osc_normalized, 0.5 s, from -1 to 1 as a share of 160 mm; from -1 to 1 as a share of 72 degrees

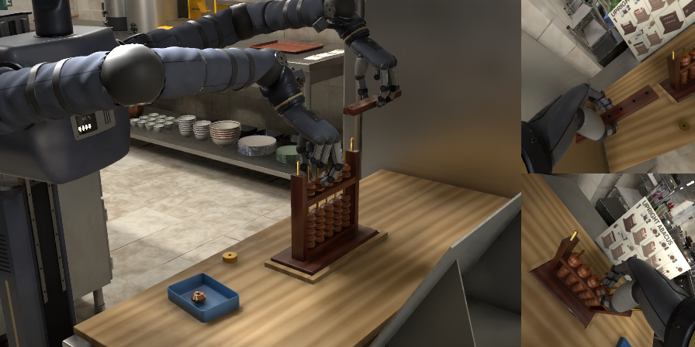R 564 102 181, -3 -9 -100, 100 2 -4, 19, tips 15 29 124, 24 63 125, 7 64 126, -10 43 56, -22 42 51. L 567 419 258, 0 0 -100, -98 22 0, 23, tips 15 -27 124, 24 -65 126, 6 -65 125, -10 -43 56, -22 -42 51. Base. Camera 1025 -986 614, -44 83 -34, 89 46 -3

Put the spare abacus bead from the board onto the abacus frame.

[0.003, 0.003, -0.005, 0.000, 0.000, 0.000, 0.36, 0.000, -0.065, 0.004, 0.001, 0.057, 0.001, 0.000, 0.058, 0.005, 0.000, -0.007, 0.010, 0.002, -0.006, 0.006, 0.000, 0.000, 0.000, 0.000, 0.000, 0.000, 0.82, 0.000, 0.000, 0.000, 0.000, 0.000, 0.000, 0.000, 0.000, 0.000, 0.000, 0.000, 0.000, 0.000, 0.000, 0.000, 0.000, 0.000, 0.000]
